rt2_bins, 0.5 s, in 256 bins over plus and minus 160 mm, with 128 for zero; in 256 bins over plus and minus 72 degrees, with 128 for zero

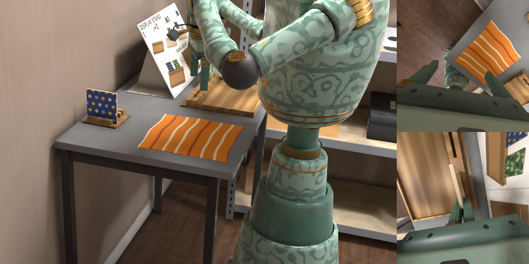R 140 -607 115, 13 24 -96, 87 -49 0, 6. L 348 21 255, 0 0 -100, 0 -100 0, 110. Base. Camera 728 1522 800, -23 -88 -42, -97 23 5

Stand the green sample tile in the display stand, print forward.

0 127 126 123 125 130 128 255 128 128 128 128 128 128 0 128 128 128
